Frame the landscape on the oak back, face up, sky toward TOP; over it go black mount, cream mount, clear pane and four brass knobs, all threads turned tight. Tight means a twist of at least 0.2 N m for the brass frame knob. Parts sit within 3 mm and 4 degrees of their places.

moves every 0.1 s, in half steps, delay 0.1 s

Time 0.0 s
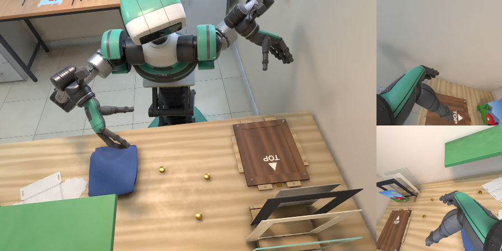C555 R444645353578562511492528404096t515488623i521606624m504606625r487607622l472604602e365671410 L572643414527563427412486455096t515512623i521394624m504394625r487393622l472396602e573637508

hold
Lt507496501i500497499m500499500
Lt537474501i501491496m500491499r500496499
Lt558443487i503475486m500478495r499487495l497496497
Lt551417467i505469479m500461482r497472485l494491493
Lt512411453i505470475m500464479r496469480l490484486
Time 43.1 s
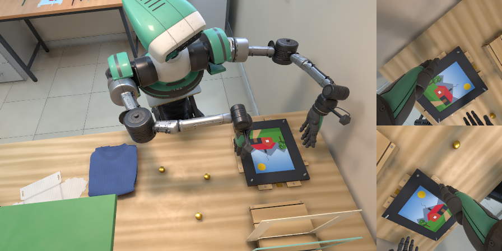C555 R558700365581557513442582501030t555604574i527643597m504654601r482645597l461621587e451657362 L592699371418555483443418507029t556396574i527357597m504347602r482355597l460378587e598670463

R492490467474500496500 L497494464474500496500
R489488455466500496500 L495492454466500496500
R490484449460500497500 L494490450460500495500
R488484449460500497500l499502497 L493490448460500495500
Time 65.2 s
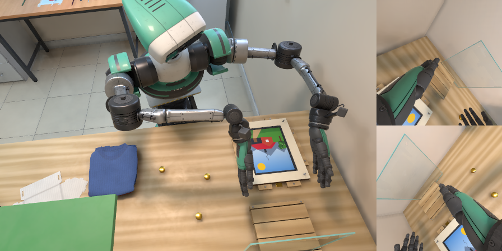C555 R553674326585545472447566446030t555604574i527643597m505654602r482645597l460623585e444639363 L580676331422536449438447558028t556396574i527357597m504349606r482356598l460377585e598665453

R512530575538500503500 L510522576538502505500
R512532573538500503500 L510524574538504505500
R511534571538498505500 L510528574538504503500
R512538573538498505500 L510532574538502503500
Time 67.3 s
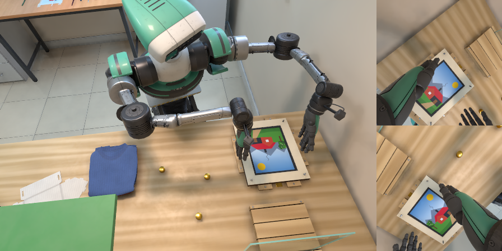C555 R558694358583556501444582487030t555604574i527643597m505654602r482645597l460623585e450650362 L585694363419554476441422523028t556396574i527357597m504349606r482356598l460377585e598665465

R478488433462500497500 L492496434460498495500
R478488433462500497500 L492494432460500495500
R478488435462500497500 L492494432460500495500e501506485
R478488433462500497500 L492496432460498495500e501506485
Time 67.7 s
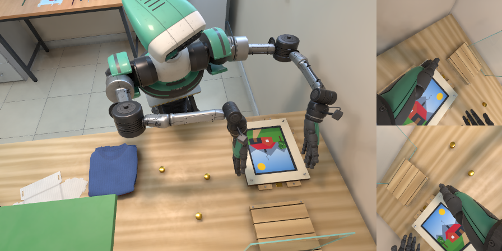C555 R553691344584553486446576465030t555604574i527643597m505654602r482645597l460623585e444646361 L583692349420546461440433544028t556396574i527357597m504349606r482356598l460377585e598666463

R478490433462502497500e477484497 L490496433460498495500
R478488433462502495500e477482499 L490496433460498495500
R479488433462500495500 L492496432460498495500
R478488435462500497500 L492496432460498497500
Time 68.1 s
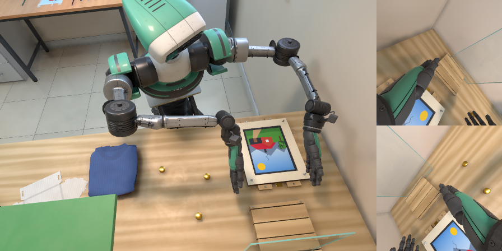C555 R548689329585545471447565445030t555604574i527643597m505654602r482645597l460623585e439643360 L581691334421535449439450561028t556396574i527357597m504349606r482356598l460377585e598668459

R478494433464500496500 L490500433460500497500
R479490431464500496500 L491498430460500495500
R477490431462500497500 L489498431460500495500
R476490434462502495500 L489496429460498495500
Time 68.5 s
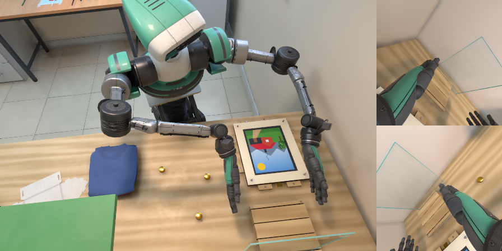C555 R543686314586534462449549429030t555604574i527643597m505654602r482645597l460623585e435642359 L579689319421521442438471573028t556396574i527357597m504349606r482356598l460377585e596674451

R478492433462502495500 L489498429460498497500
R478490433464500496500 L489498431462500497500
R482492445470500497500 L491502445468498497500
R487494462479500497500 L492502461477498499500
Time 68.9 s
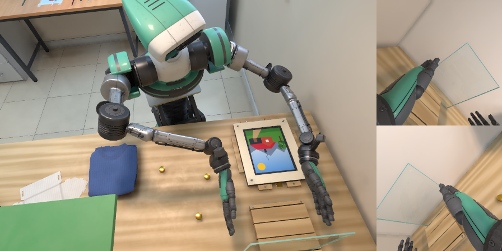C555 R539684302586522454449531420030t555604574i527643597m505654602r482645597l460623585e432645358 L577688306422507438438491578028t556396574i527357597m504349606r482356598l460377585e588690437

R493496481487500497500 L497500480488498501500
Re504496501
R500498502500502500500
L500500502500500500500
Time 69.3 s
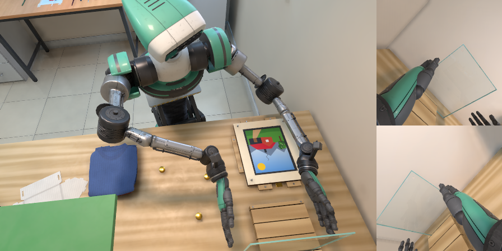C555 R537683294587514452450520416030t555604574i527643597m505654602r482645597l460623585e432647358 L576688299422499437437502578028t556396574i527357597m504349606r482356598l460377585e581698431

hold
R498500500
hold
hold
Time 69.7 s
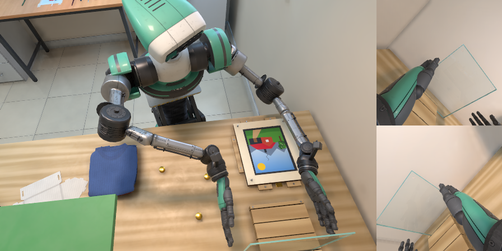C555 R537683295586514452450521416030t555604574i527643597m505654602r482645597l460623585e432646358 L576688299422499437437502578028t556396574i527357597m504349606r482356598l460377585e582698431

R500500500
hold
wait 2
R504500491 L498498490
R507500480 L497496478
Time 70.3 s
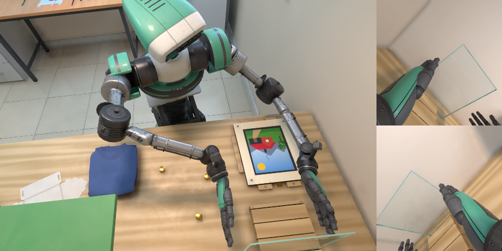C555 R537683294586514452450521416030t555604574i527643597m505654602r482645597l460623585e432646358 L576688299422499437437502578028t556396574i527357597m504349606r482356598l460377585e582698431

R512502466 L493496463
R514502457498498499500 L491496455498500500500
R515500461 L490494459
R514498472 L489496470
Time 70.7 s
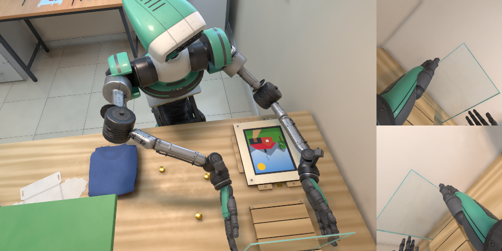C555 R539684287587514452451520415030t555604574i527643597m505654602r482645597l460623585e436649358 L574687291422498437437503578028t556396574i527357597m504349606r482356598l460377585e577697423

R515496486 L487496482
R517498496 L485498491
R516500500 L484500496m500499498
R517500502 L481500497m500497496
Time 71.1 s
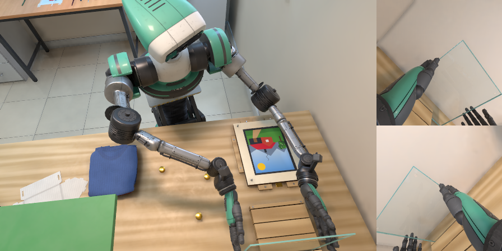C555 R543684284587513452451520415030t555604574i527643597m505654602r482645597l460623585e440651358 L572687288422498437437503578028t556396574i527357597m504349605r482356598l460377585e574696419

R513498503 L483500498
R513498503r500499502 L484500500m500498497
Ri500498502
Ri500497503m500498502r500497504 Lm500500499
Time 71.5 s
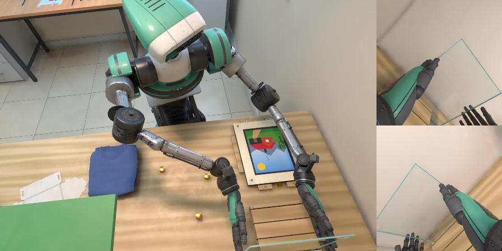C555 R544684283586514451449520416032t555604574i527646594m505655600r482648594l460623585e442652359 L570687288423498436436503577030t556396574i527355595m504345601r482355597l460377585e574696419

Rr500496505 L489498498m500503502
Ri500498503m499497503r500495506 Li500502502m500503502r501501501
R507498504i500498503 Li500502503m500504502
R507492504r501495506 L490492500m500503501
R507486504i500496505m500498503r501494506 L490486500m500501498r500501502
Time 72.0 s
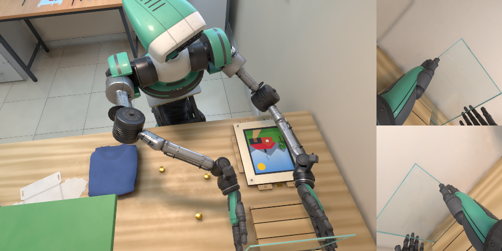C555 R544684283586514451449520416031t555604574i527645595m504653602r482647595l460623585e443652359 L570687287423498436436503577030t556396574i527355594m504347602r483355596l460377585e574696419

R505482505i500496505r501494506 L492480500i500503503m501498496
R505480505 L492480500i500503504m500498498r501502503
Rr501495506 L490486500500504498500i501504505m500499500r501503504
Rm501499501r501495506 Li501506507
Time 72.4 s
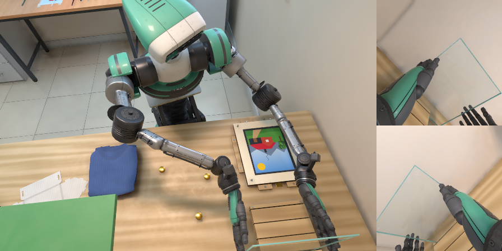C555 R545681283586514451449520416029t555604574i526643597m504653603r482645597l460623585e442651359 L570684287424498436436502576031t556396574i526353593m505346599r482353595l460377585e575695419

Rm501500500 Li502505506m500501503r502504505
L488494501i502505506m500502503r502504505
Li501506507m500501502r502504505
Li501507507
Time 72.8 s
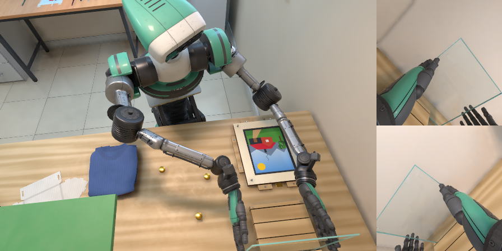C555 R544681283586514451449520416030t555604574i526643597m504653603r482645597l460623585e442650359 L570684287424498435435502576030t556396574i527354594m504347601r482353596l460377585e575695420

Li501507507r501504505
Ri501498503m500500499 Li501507508r501505505
Lr501506505
R508488506i501498502 L488488501i501507508r501506505
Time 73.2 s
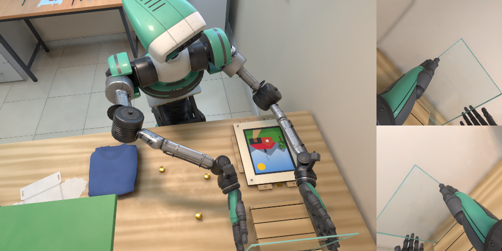C555 R544681283586514451449520417030t555604574i526645596m504653602r482645597l460623585e442650359 L570684287424498435435502576030t556396574i527356596m504347602r483355597l460377585e576694420

R508476506 L488476501r500503503e508484498
R508460508500496500500 L488460503500504500500
R511448512i501496504 L489446505
R513450528508494500500i501497502r502496504 L491444523508506500500r501503504
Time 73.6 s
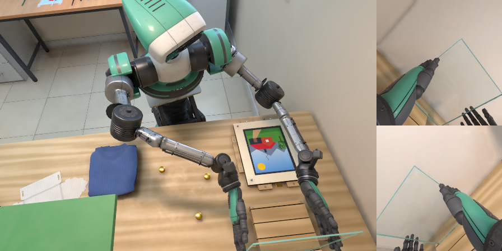C555 R544676283585514450448520417030t555604574i526644597m504653602r482644599l460623585e442648359 L571679288424498435435502576029t556396574i527356596m504347602r482356598l460377585e578692420

R516460548519494502500i501496503e492458510 L494452545518506500500i501508508r501503503
R519470569529496501500i501497502 L498464566527504502500r501503503
R522478583533496502500i501496503r501498502 L502476582534504504500e558400578
R523488587538494503500i501498501 L503482588538506505500r501503503e542412578
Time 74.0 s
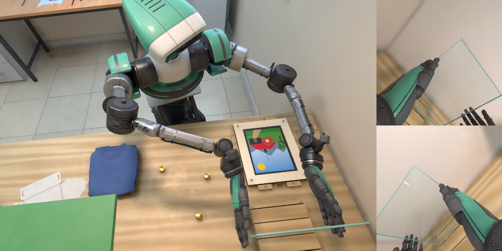C555 R546669293585522453448533421029t555604574i527643598m504653602r483643600l460623585e440641361 L572671297424507435435490575029t556396574i527357597m504347602r483356598l460377585e589677429

R521494587538494503500i501499500 L503488586540506505500
R521498585538494503500i501500498r501499501 L500496582540504505500r500503504
R522502583540494503500i501500497 L502498582538504503500i501506506
R522508583540496503500i501501497r500499501 L502502582538506503500r500502503
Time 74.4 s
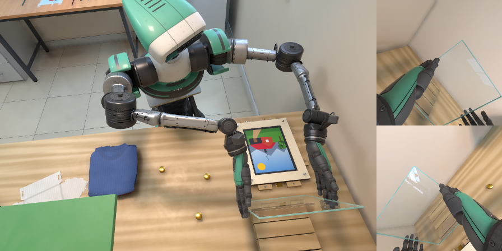C555 R549669310585536461447552433030t555604574i527644597m504653602r483644599l460623585e440636363 L575671315424522439436467569029t556396574i527358598m504347602r483356598l460377585e596663445

R520512582540496503500i501501496r500498502 L503504580538506505500r500501502
R519516578538496503500i500502496r500496505 L505510579538506505500i500505505r500501501
R519520576538496503500i500500499m500501500r501496505 L504514577538504505500r500502502
R517524576540498503500i499500501 L504518577540504505500i500504504r500502501
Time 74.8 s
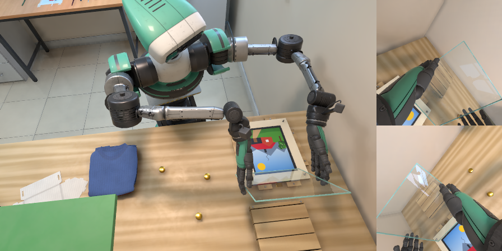C555 R553672326584547473446567449031t555604574i528645592m504654600r482648594l460623585e443637364 L578673332422536448437449558028t556396574i527359600m504347602r482356599l460377585e598660455

R517526576539498501500i499501501r501494508 L506522575541504506500i500503503
R519532578539498501500i499500502m501497503r501493508 L506526575539504507500i500502502r500500499e501492520
R520536575539498501500m501496505 L506530575539504507500r500500499e499496523
R519540576539498501500i499497504m501496505r501494507 L504534573539504507500i500501501e500498516
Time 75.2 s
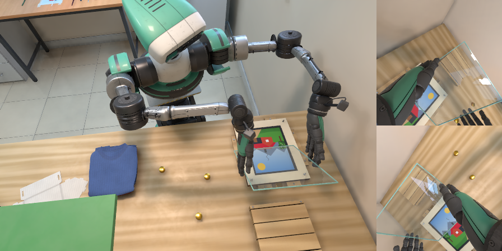C555 R556679342583554488445578470032t555604574i527647592m504655600r482648594l460623585e447640364 L581679348422547460438433541028t556396574i527360600m504347602r483356599l460377585e598659461

R519542576539498501500i499497505m500497504r501492509 L504540573539504507500i500501501r500501499
R519546576539500501500i499496505 L503540571539504507500i500501501r500501500
R520550575539500501500i499495506m500496504r502492509 L505544571539504507500r500502500
R518544566533500500500m500498502r502492509 L503538561532502506500i500502502
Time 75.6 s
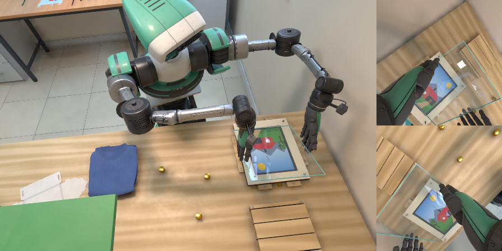C555 R559689358582558503443581492031t555604574i527645595m504654602r482646596l460623585e452646364 L584688363420555475440423521029t556396574i527357597m504347602r483354596l460377585e598659465

R514532550526500498500m500498502 L499530548526502506500i500502503
R510516531516500496500 L495518528516502504500r500502500
R505506513507500496500r501494506 L493508512507502504500r499499498
Rm501500500r501493507 Lr500503503
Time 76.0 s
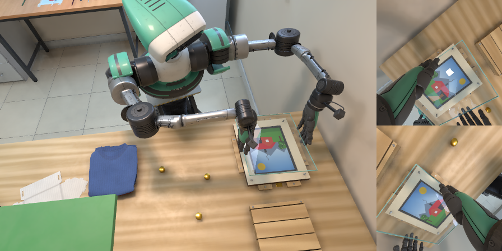C555 R561695366581557512442581505029t555604574i527643597m504652604r482645598l460623585e454652364 L586694371420557483441420509031t556396574i527354594m504345600r483354594l460377585e598660466

Ri499497503r501494506 Li499506507m500502502
Rm500501499 Lm500502503r500504505
R505508503497498497500r502494506 L491510504497500503500r500504505
R505524503495494497500 L492526508495496503500m500502503r499503505
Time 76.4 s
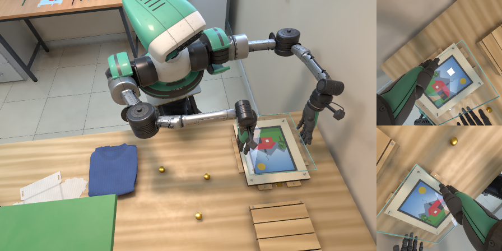C555 R561695367581557513442581505029t555604574i527643597m505653603r482645598l460623585e454653364 L586694372420557484441420509031t556396574i527355595m505345601r482354594l460377585e598660466

R505528503495494497500m500501499 L490530509495496503500i500506507m500502502r499503505
R505522503 L489526505m500501501r500504505
R502516501 L488518501m500501502r500504505
R502514500 L489516498m500502503r500503504
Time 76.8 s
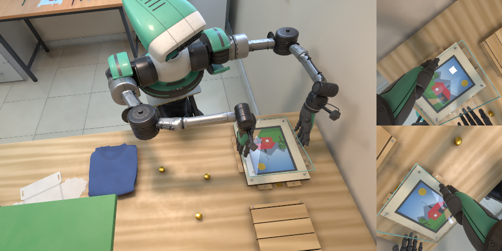C555 R561701367580558514442581501030t555604574i527643597m505654602r483645597l460623585e454654364 L586700373420557480441420510030t556396574i527355595m505346601r482354595l460377585e598662470

R506510501 L492510500i500507507m499502502
R511506502 L496506501m499502502r500504505
R513502503 L500504502m499503503r500504505
R515500502 L498504500m500502502
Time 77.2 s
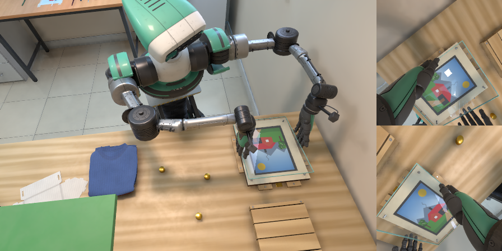C555 R561703367580558514441581501030t555604574i527644596m505654601r482645597l460623585e454656363 L586702373420557480440420510029t556396574i527357598m504346602r482356598l460377585e598662470

R511502503i499497504 L494504499i500505505m500503503
R503504505r501493507 L485504499m500502501
R501502504 L484504500m500503502
Lm500501500r501502502
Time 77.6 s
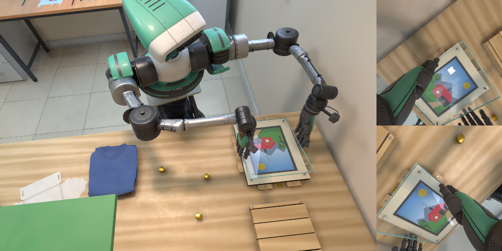C555 R561704367580558514441581501031t555604574i527644596m505654601r483645597l460623585e455656364 L587703373420557480440420510028t556396574i527358598m504347603r482356599l460377585e598662470

Ri499496505m500499501 Lm500501500
Li499504504m499501499
Rr501493508 Lm499500498r500501501
R506500501503502495500i499495506 L489502498501500506500i499503504m499499497
R504504499505502497500 L493504498505500505500m500499496
R503508497507502496500i499495506 L495506495507500504500i500503504m500498495
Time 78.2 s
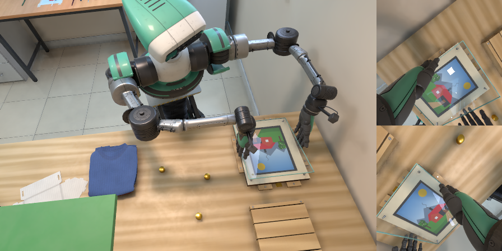C555 R561705367580558514441581501030t555604574i527645596m505653602r483645597l460623585e455656364 L587703373420557480440420509029t556396574i527357598m504346602r482356598l460377585e598662470

R503508495507500496500i499495505 L497508495507500504500i500504504m500497494
R501506496507500496500i499495505 L499508494507500504500m500500501
R501504496507500496500i499495505r500495505 L501506496505500505500m500501503
R500506498i500498502 L499504496m500503505
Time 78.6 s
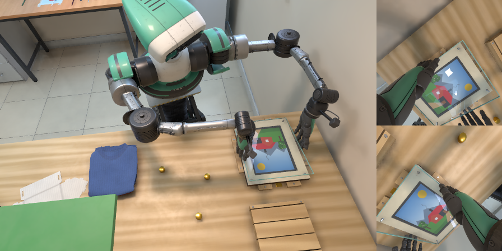C555 R561706366580557517442581505029t555604574i526641600m505653602r483643600l460623585e454659363 L587705372420558483441419505031t556396574i527357597m504343596r482355597l460377585e598662467

R498504500 L500502500503500503500
R498504500501502498500m500501499 L500502500m500503503
R498504499m499502498r501497503 L502502500m500503503
R496504499i500500499r501497502 L502502500i499502502
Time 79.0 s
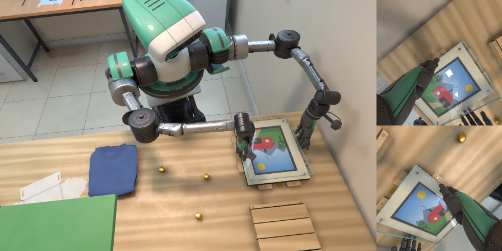C555 R560706365580557518442581506027t555604574i527640601m505652604r482641602l460623585e454659363 L588705371420557484441419503029t556396574i527358598m505345600r483356598l460377585e598662465

R494504501i500503496m498503497r501498502 L502502501i499501501m500502503
R490504500i500504496m498502497r500499500 L506500501m500502503r500499499
R485500499i500504497m498505494r500500499 L513496501i500498498
R485482498m499505493r499504495 L513478501i501497497m499501501
